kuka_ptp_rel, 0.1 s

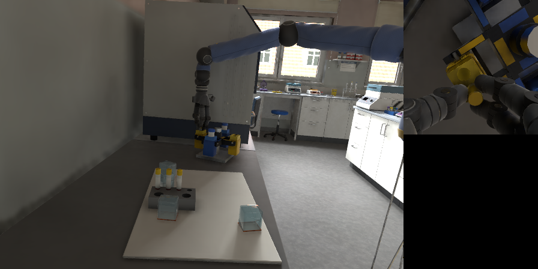R joints 105 52 -129 65 -69 22 -13, 846 -679 157, -2 4 -100, -45 89 4, 3, tips 0 -14 176, 15 14 178, -15 10 178. Torso joints 824. Base. Camera 922 786 463, -6 -97 -24, -100 4 7

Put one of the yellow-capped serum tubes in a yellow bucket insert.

PTP_REL {A1 0.18, A2 -0.07, A3 -0.27, A4 -0.01, A5 0.07, A6 0.17, A7 0.04}
GRIP(0.0)
SET_thumb({thumb_x 0.0, thumb_y -1.9, thumb_z 1.0})
SET_index({index_x 0.0, index_y 1.9, index_z 0.8})
SET_middle({middle_x 0.0, middle_y 1.0, middle_z 1.0})
SET_torso({t1 -1.2})
